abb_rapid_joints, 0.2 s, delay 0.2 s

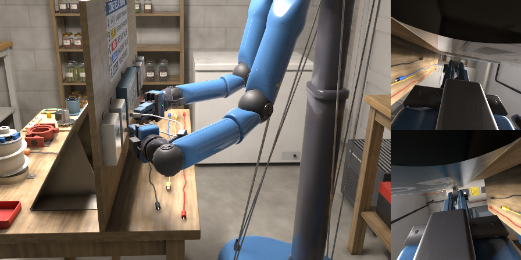R joints -27 7 81 93 -37 -3, 530 164 193, 44 90 0, 0 0 -100, 12. L joints 41 18 67 88 -103 -6, 528 318 193, 47 -89 0, 0 0 100, 12. Torso joints 772. Base. Camera 384 1402 601, -2 -94 -35, -100 2 1
T_ROB_R: MoveAbsJ [-26.7,7.0,80.9,92.8,-37.4,-3.1], vmax, fine, tool0;
T_ROB_R: g_MoveTo 11.8;
T_ROB_L: MoveAbsJ [40.8,17.7,66.5,88.5,-103.0,-5.6], vmax, fine, tool0;
T_ROB_L: g_MoveTo 11.7;
Set_torso [772.3];
Set_base [0.0,0.0,0.0];

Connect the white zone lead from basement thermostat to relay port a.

T_ROB_R: MoveAbsJ [-25.9,9.2,77.8,93.9,-37.9,-4.4], vmax, fine, tool0;
T_ROB_R: g_MoveTo 0.0;
T_ROB_L: MoveAbsJ [39.6,19.7,63.3,88.3,-101.5,-6.7], vmax, fine, tool0;
T_ROB_L: g_MoveTo 0.3;
Set_base [-0.2,-0.1,0.0];
